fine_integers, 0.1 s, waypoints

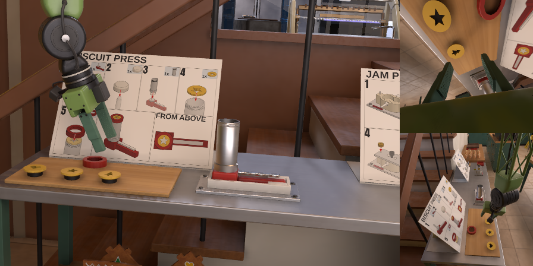R 742 44 95, 38 0 -92, 51 83 21, 62. Base. Camera 501 -1031 373, 39 90 -22, 92 -38 5
74205,4438,9526,8029,26429,1537,6198,0,0,0

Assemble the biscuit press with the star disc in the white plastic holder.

69248,6160,7449,2085,27100,179,6198,-9,-18,-7
